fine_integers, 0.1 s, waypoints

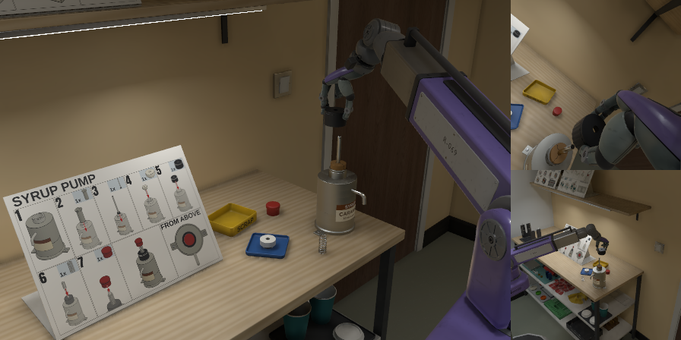R 636 -363 322, 1 0 -100, 99 -14 1, 51, tips 15 13 122, 24 78 123, 6 79 123, -8 29 64, -17 31 56. Base. Camera -47 709 697, 61 -69 -39, -75 -66 -1
63579,-36273,32186,23673,20587,114,5052,1481,1332,12234,2417,7821,12323,614,7947,12330,-765,2885,6368,-1701,3077,5601,0,0,0

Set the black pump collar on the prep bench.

68188,-37409,29293,26902,16162,117,3443,1586,3232,11834,2279,6550,12198,597,6681,12007,-799,2825,6333,-1656,3073,5658,-13,37,13
